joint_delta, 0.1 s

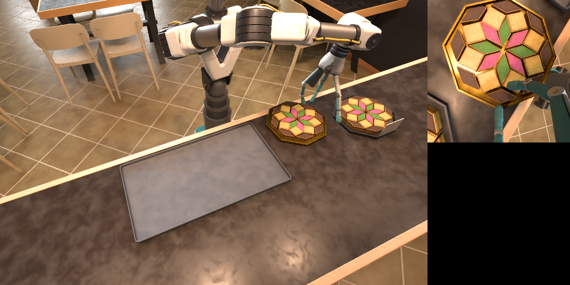R joints 125 -16 -109 70 -60 93 77, 434 205 53, 1 -28 -96, -100 -1 -1, 115, tips 0 -138 177, 20 11 200, -27 16 200. Torso joints 240. Base. Camera 950 -452 721, -59 26 -77, 44 90 -4

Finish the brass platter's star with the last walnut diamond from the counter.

R546579548560519513498499t500501500i500500500m500500500 B500500500
